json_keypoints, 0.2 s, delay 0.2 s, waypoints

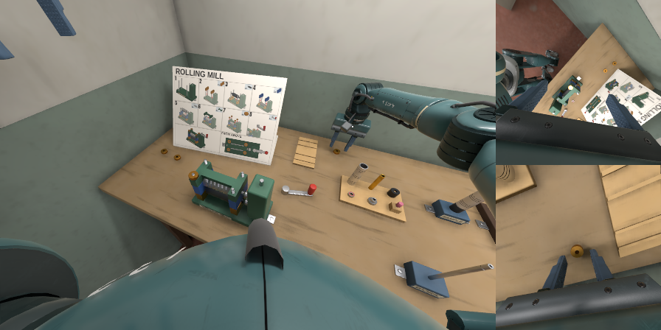R 627 -323 37, 0 0 -100, 42 91 0, 44. L 357 301 428, 0 0 -100, 98 18 0, 110. Base. Head 4 48. Camera 108 5 474, 67 5 -74, 7 -100 0
{"right": {"points": [627.7, -322.8, 156.7, 614.1, -352.3, 36.8, 640.9, -294.1, 36.6]}, "left": {"points": [357.5, 300.2, 548.2, 421.0, 312.1, 428.0, 293.1, 288.9, 428.4]}, "base": [0.0, 0.0, 0.000], "head": [0.068, 0.839]}

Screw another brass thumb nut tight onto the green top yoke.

{"right": {"points": [623.6, -321.4, 134.4, 610.8, -350.4, 14.3, 637.9, -292.2, 14.5]}, "left": {"points": [358.4, 299.6, 548.0, 421.7, 310.9, 427.7, 293.5, 289.5, 428.4]}, "base": [-0.2, 0.0, 0.000], "head": [0.068, 0.837]}
